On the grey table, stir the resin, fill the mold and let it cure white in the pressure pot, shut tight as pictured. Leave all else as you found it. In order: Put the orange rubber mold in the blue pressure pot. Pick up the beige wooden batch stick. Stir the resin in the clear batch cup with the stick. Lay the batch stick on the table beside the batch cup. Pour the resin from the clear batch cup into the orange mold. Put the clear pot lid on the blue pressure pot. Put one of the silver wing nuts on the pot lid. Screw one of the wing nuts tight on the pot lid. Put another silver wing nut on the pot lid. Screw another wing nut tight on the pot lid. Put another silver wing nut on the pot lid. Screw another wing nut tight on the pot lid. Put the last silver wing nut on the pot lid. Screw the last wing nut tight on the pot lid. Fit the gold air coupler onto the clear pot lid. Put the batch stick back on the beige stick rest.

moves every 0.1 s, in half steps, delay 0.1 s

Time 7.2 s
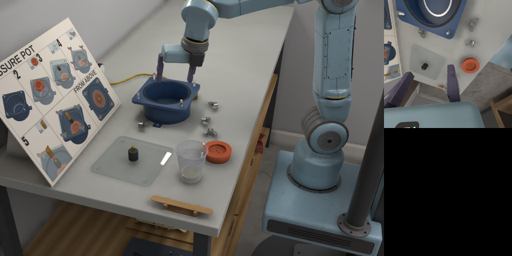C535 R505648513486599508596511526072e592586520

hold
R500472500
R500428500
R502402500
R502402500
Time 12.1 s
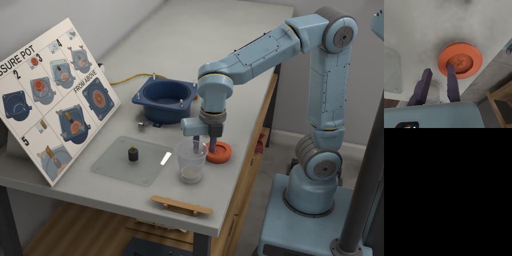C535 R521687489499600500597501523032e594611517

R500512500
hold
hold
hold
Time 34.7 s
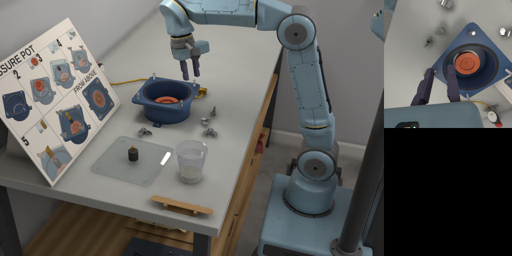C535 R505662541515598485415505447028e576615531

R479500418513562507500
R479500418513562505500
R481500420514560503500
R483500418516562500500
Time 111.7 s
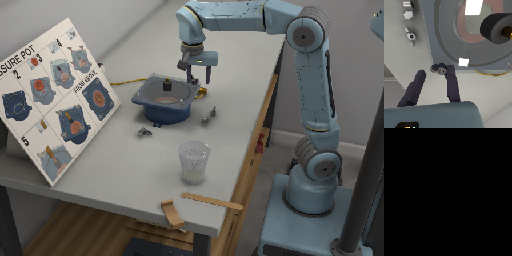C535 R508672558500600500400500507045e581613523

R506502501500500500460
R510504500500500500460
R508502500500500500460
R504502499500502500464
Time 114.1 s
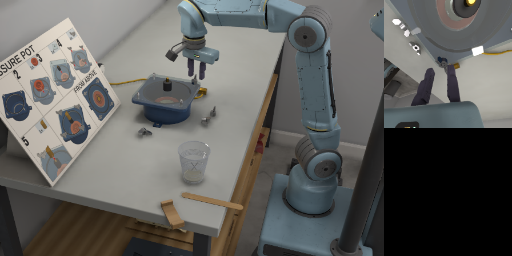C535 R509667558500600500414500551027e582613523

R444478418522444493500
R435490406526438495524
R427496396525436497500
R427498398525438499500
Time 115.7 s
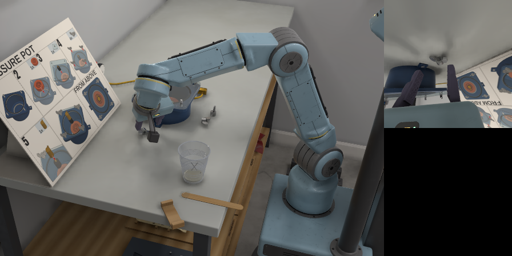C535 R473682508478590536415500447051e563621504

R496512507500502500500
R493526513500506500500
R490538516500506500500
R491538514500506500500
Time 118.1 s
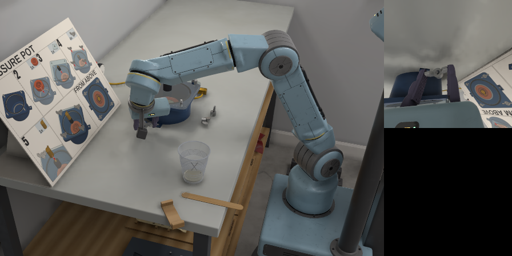C535 R471684513488595529404497471041e558623504

R505456515457562499500
R503462515459564501500
R503466515460564505500
R500472518461562512500
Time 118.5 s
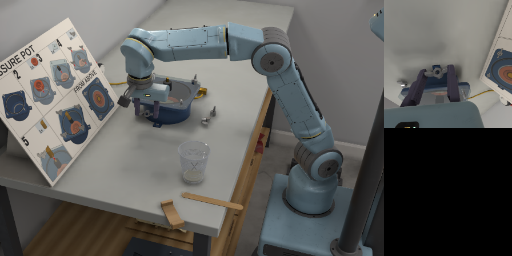C535 R472676516496600505401495513041e556623510

R498476520463560518500
R497480522466562523500
R497482522467562528500
R496484526469562530500
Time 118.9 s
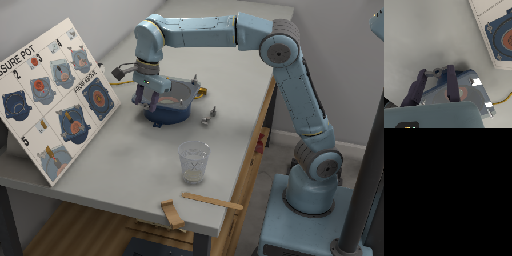C535 R472671520477596482423494563041e562620515

R496484528473564531500
R496486528478562534500
R495484530483560537500
R497484530490556537500
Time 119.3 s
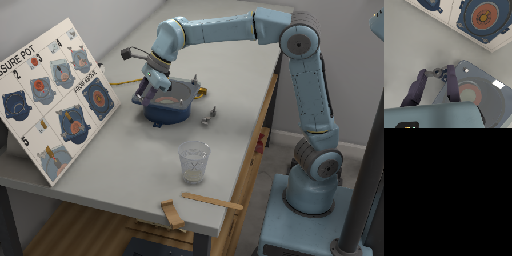C535 R470667526447583482462495592041e575615517

R496486528495550534500
R497488522498540528500
R499494512500526518500
R501498504502512509500
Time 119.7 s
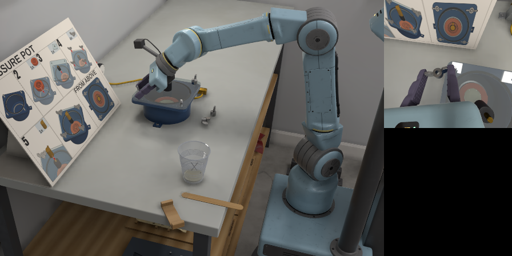C535 R470665532427568501496495600041e585612518

R499498504501508504500
R499498504501508504500
R501498506501508506500
R501496504501508506500
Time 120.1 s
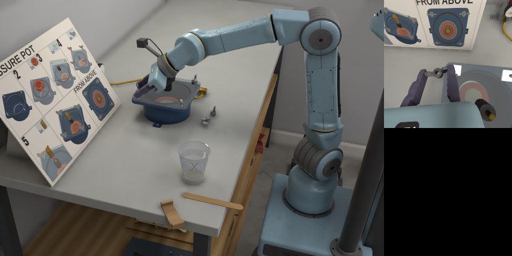C535 R470664533424565506503494600041e587612518

R501496504501510506500
R499498504501508506500
R499500506501508506500
R499500506499508504500
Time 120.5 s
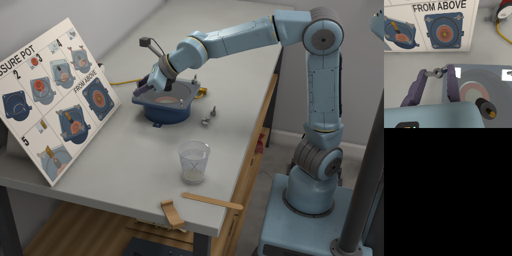C535 R470664534422561511510494599041e588612517

R499498504499508504500
R499496504501508506500
R501498504501508506500
R501498504501510506500
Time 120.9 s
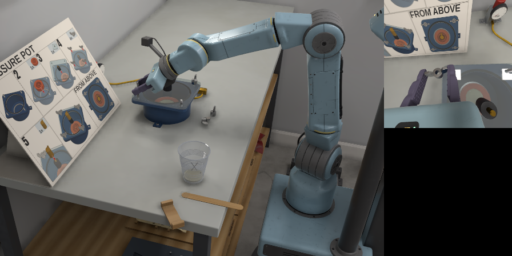C535 R470663535420559516515495599041e588612513

R500496508502516511500
R499492512501524515500
R500490516500530518500
R502490517502530521500
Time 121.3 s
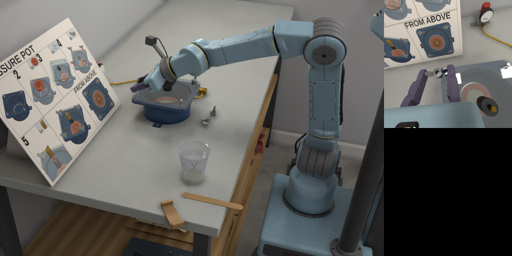C535 R470662537419551528531497595041e587613502

R501498513502524517500
R500514508502514511500
R501520506501506504500
R502512502
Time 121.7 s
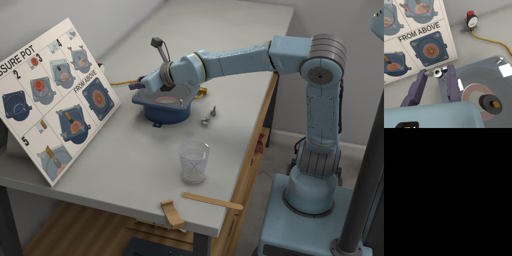C535 R470663540419542540545500589041e583618488

hold
hold
hold
R500504500502500498500
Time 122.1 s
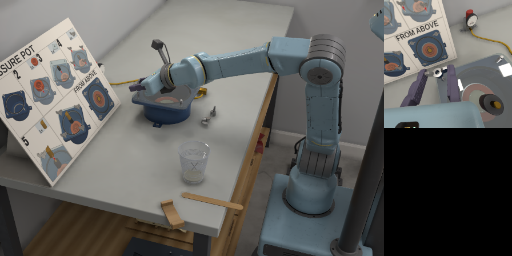C535 R470664540419542541545500589041e583618488

R502508498505500497500
R502512498507500495500
R502512498507500495500
R502514498
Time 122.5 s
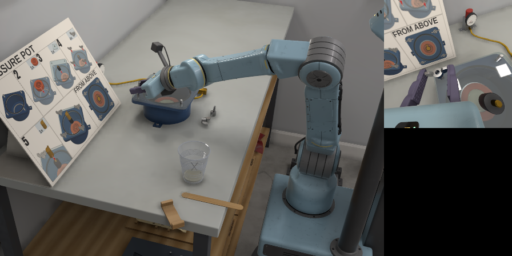C535 R470666540420542542545496589041e582619486

R502512498
R500510500
R500508500
hold
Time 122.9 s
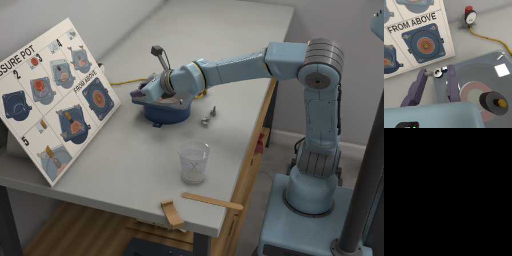C535 R471668540420542543545494589041e581620485

hold
R500502498500500498510
R500502498500500498507
hold
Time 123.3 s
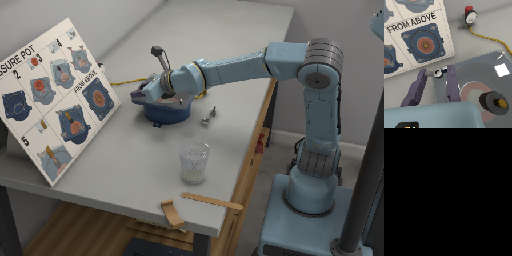C535 R471668540421543543545494589043e581620485

hold
R498498498
R500480500498498498500
R498462500497494495500
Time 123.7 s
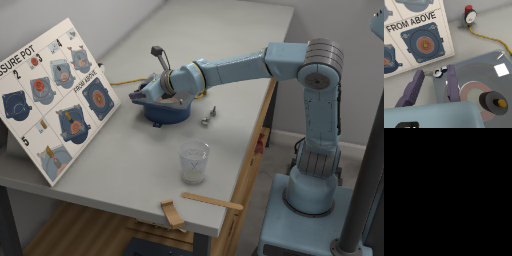C535 R471668540421543543545494589048e581620485

R495462497490480479500e510484539
R489474493485466464500e501478568
R490484492486462460500
R493490492488466461500e473494549
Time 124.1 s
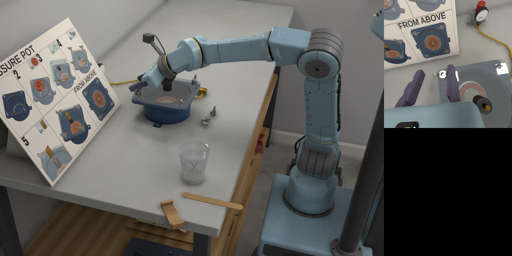C535 R469661538424560525527494596048e582617493

R493494492490468461497e456504531
R492498492492466461500e443510524
R491502494495466460500
R491506494497464456500
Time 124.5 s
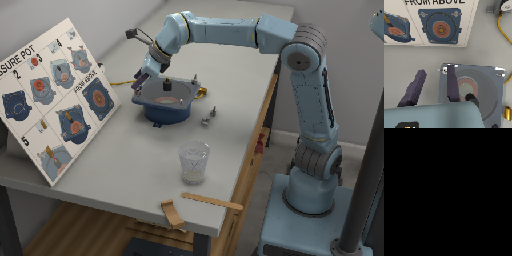C535 R468660537438578506504495600045e574617501

R491508496502464455500
R493510496506462454500
R493516496510460453500
R490522498513460452500
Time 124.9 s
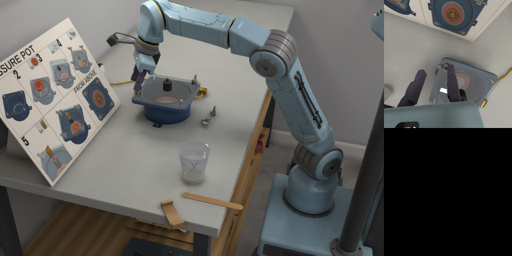C535 R466661536471595494471497596045e557623505

R492522500513466458500
R494518501511474468500
R498510502506486481500
hold
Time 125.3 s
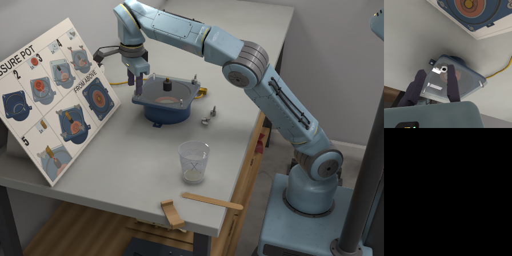C535 R465665535499600499450500586045e541633510

hold
hold
R506510501
R510520502
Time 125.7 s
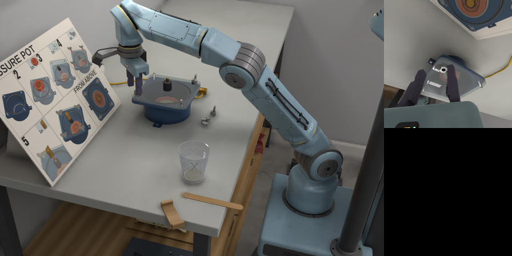C535 R465665536500600499449501586045e539634511

R509522504
R509520506
R524512513
R539506517
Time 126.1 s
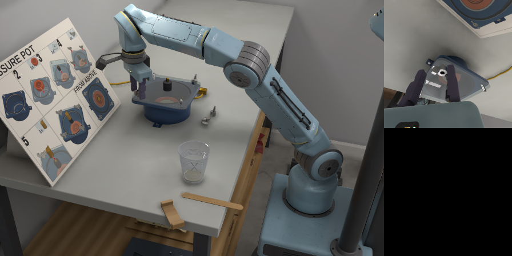C535 R467670537500600499449501586045e542632509

R544500506
R536500485
R523500468
R513498460
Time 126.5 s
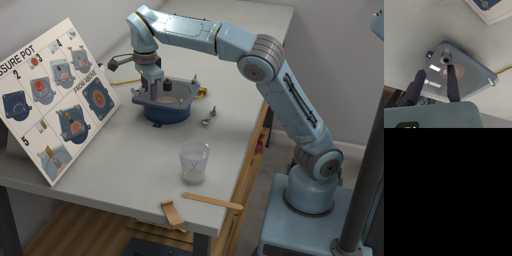C535 R475670536500600499449500586045e550627507

R489500457
R467500462
R456502478
R458502495
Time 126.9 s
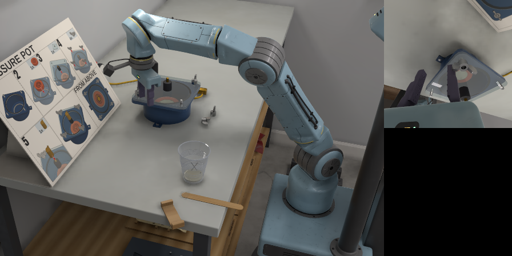C535 R472670528500600500449500586045e550628504

R465502519500498500500
R473502537
R490500543
R510500539
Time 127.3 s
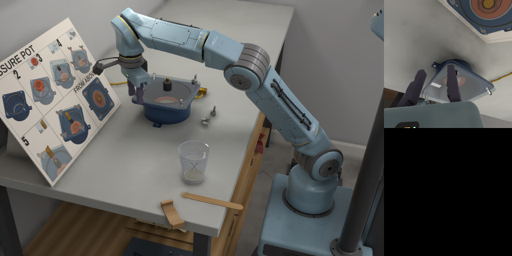C535 R466670531501600500449501586045e542633507

R531500536
R547500527
R548500505
R539498482
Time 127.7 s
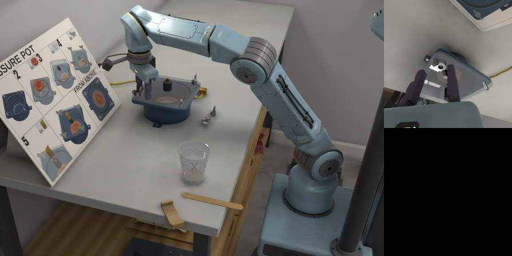C535 R472671539500600499449501586045e546630509

R524500466
R511500459
R484500460
R463500463
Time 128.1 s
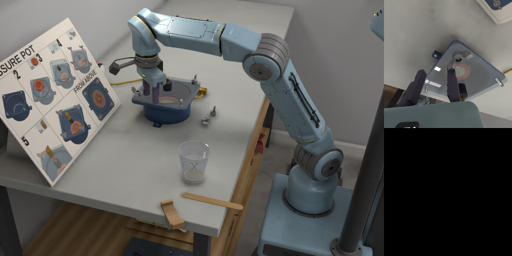C535 R476671531500600500449500586045e553626505

R455502482
R460502497
R467502521
R475502539
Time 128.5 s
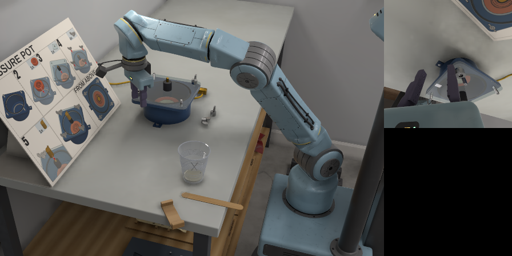C535 R468671528501600500449501586045e545631505

R494502544
R514502540
R534498532
R548498525
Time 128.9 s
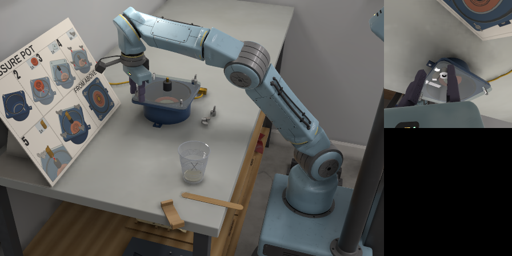C535 R467671535500600499449501586045e542632509

R547498500
R536500477
R522500464
R507500461
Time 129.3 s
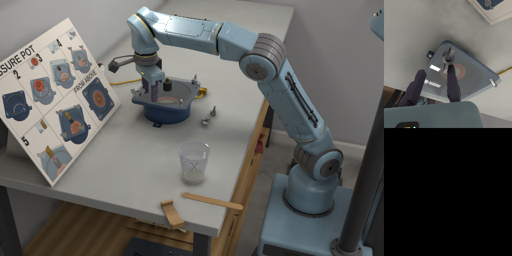C535 R475671536500600500449500586045e551626507

R480500459
R459500464
R454502484
R461502502
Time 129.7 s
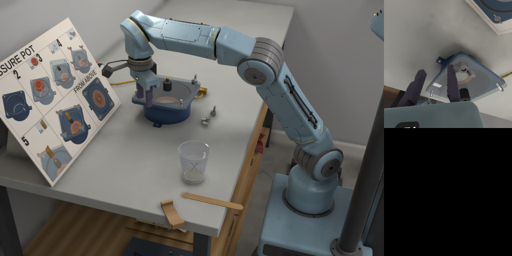C535 R471671528501600500449500586045e549628504

R470502526
R479502540
R498502545
R518502541
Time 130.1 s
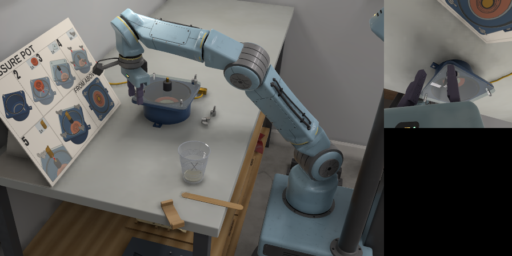C535 R465671533501600499449501586045e542633507

R538500531
R549500521
R544498495e543474483
R533500472
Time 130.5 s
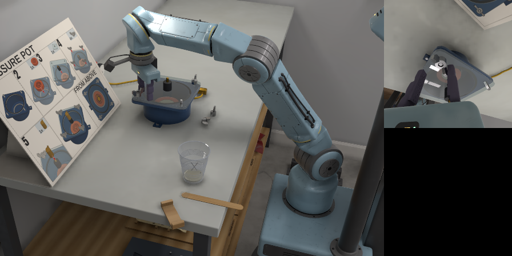C535 R473671539500600500449500586045e547629509

R519500461
R502498462
R477500464
R458500468
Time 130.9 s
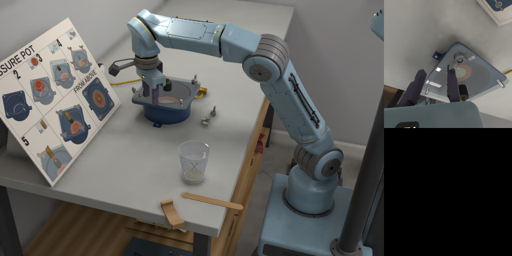C535 R476671531500600500449500586045e553626504

R454502486
R458502503
R470502526
R479502540
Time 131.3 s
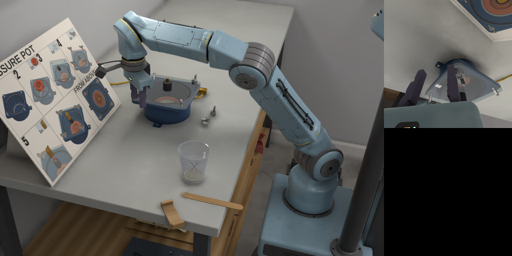C535 R467671529501600500449501586045e545631504

R502502546
R520502541
R524500532
hold
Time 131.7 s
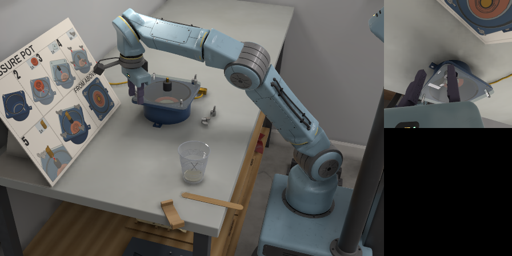C535 R466671533499600498447501585045e543632508

hold
hold
R510502500500502498460
R506504493502500498460
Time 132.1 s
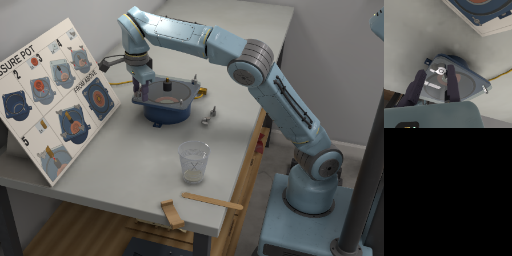C535 R469671537499600499449500586045e544631509

R506504493500500498460
R504504493498502498466
R504504493498508500500
R505504495500516500500
